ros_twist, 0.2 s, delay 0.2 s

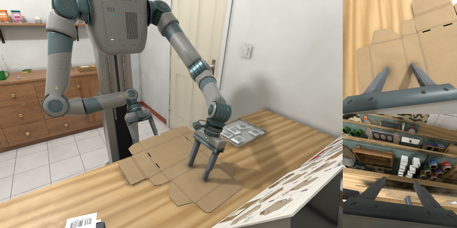R 406 -35 20, 70 1 -71, -2 100 0, 99. L 683 52 18, 0 -31 -95, -100 -1 0, 80. Base. Camera 1108 -373 567, -74 50 -45, 55 83 2

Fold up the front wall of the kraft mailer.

right_twist: {linear: {x: 0.160, y: 0.001, z: 0.156}, angular: {x: 0.00, y: 0.00, z: 0.00}}
right_gripper: {position: 0.099}
left_twist: {linear: {x: 0.000, y: 0.000, z: 0.000}, angular: {x: 0.00, y: 0.00, z: 0.00}}
left_gripper: {position: 0.080}
cmd_vel: {linear: {x: 0.000, y: 0.000}, angular: {z: 0.00}}
